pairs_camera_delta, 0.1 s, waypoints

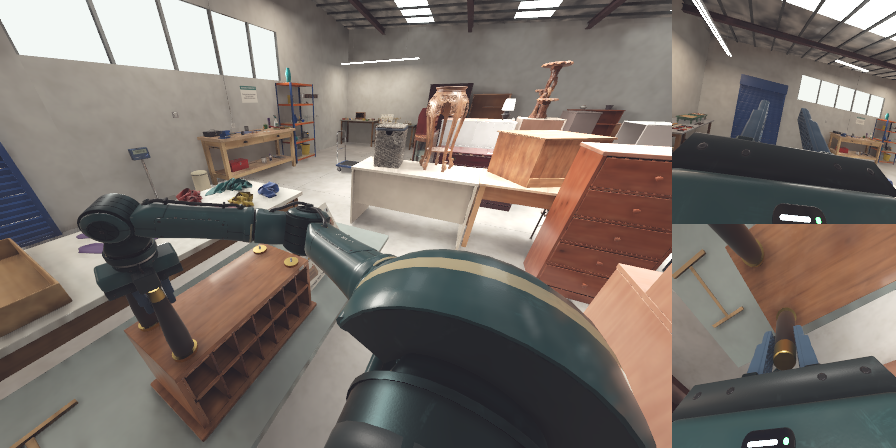R -365 160 470, -11 81 57, 71 -35 62, 28. L -556 35 -61, -72 -65 24, 58 -39 72, 42. Base. Head -60 29. Camera 783, 0 -88 -48

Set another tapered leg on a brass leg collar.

R: position x=+1 y=+0 z=-2 rotation rx=-0.5 ry=+0.0 rz=-0.3 grip=-28 | L: position x=+0 y=+1 z=+1 rotation rx=+0.1 ry=+0.2 rz=+0.0 | base forward=+0 left=+0 turn_left=+0.0 | head pan=+0.2 tilt=+0.0
